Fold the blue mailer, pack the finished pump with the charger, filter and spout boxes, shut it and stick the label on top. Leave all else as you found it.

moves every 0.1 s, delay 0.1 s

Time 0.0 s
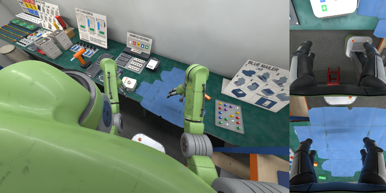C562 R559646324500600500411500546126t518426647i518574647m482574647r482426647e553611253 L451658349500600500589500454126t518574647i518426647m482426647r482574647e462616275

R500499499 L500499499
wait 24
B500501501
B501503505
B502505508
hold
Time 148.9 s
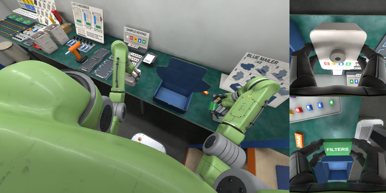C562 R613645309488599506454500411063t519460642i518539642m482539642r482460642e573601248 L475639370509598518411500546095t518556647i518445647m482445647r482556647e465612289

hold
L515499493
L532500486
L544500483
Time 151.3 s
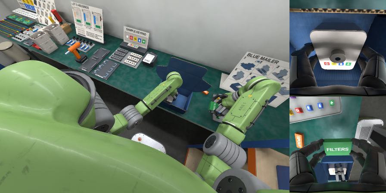C562 R613645309488599506454499411063t519460642i518539642m482539642r482460642e572601248 L547668345509598518411500546095t518556647i518445647m482445647r482556647e482620285

L499498500
L499499500t500476500i500538497m500537497r500461497
Lt500492501i500513501m500513501r500486501
Lt500501500i500499500m500499500r500501500
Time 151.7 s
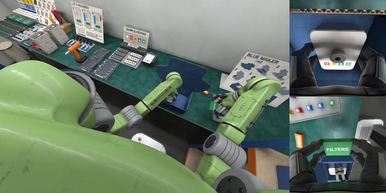C562 R613645309488599506454499411063t519460642i518539642m482539642r482460642e572601248 L546668345509598518411500546096t518556647i518444647m482445647r482556647e482620285

Lt500501500i500499500m500499500r500501500
Lt500502500i500499500m500499500r500502500
Lt500502500i500499500m500499500r500502500
Lt500505500i500496500m500495500r500505500
Li500495500m500494500
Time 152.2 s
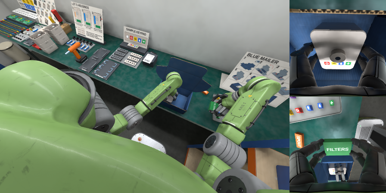C562 R613645309488599506454499411063t519460642i518539642m482539642r482460642e572601248 L547668345509598518411500546102t518560647i518441647m482442647r482560647e482620285

Li500496500m500496500r500503500
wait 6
L499500500
hold
hold
hold
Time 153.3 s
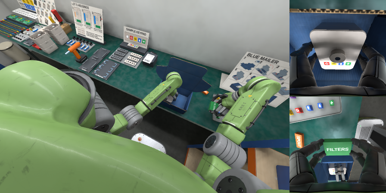C562 R613645309488599506454499411063t519460642i518539642m482539642r482460642e572601248 L546668345509598518411500546110t518564647i518437647m482437647r482563647e482620285

R485500507 L499484499
R469502516 L498467500
R459502521 L494458503
R454502524 L488457507m500500499
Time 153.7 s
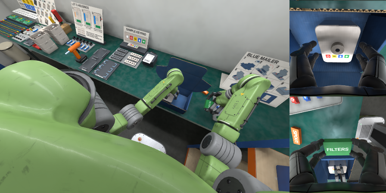C562 R604646314488599506454499411063t519460642i518539642m482539642r482460642e569602249 L546659345509598518411500546110t518564647i518437647m482437647r482563647e482618285

R452503525 L475467515
R453504525 L462481522499500501500
R453504526501500501500 L456488526499501501500
R455505525e494504507 L456489526e489500509
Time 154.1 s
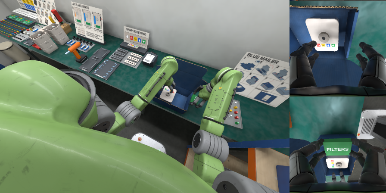C562 R584647325488599505454499411063t519460642i518539642m482539642r482460642e563606253 L534647353509598518412500547110t518564647i518437647m482437646r482563647e480612287

R466516518 L456489526499501501500
R478528511501500500500 L456489526
R489534505 L457490525
R497534501 L457489526500500501500
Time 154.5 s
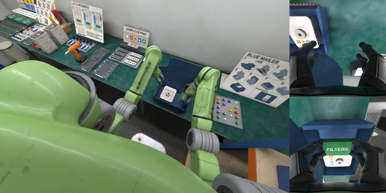C562 R571656333488599506454499411063t519460642i518539642m482539642r482460642e559610256 L515643364509598516412500548110t518564647i518437647m482437646r482563647e476611291

R501532499 L458489527
R501529498 L461491529499501501500
R501523498 L470496536
R500518499 L480500544500501502500
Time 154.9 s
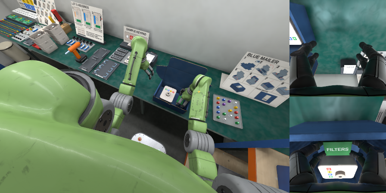C562 R570670333488599506454500411063t519460642i518539642m482539642r482460642e559617255 L497639378509599514413501549110t518564647i518437647m482437646r482563647e472608299

R500510499 L492505548500501502500
L502508549500501501500
L506509549500501501500
L507508547501501501500
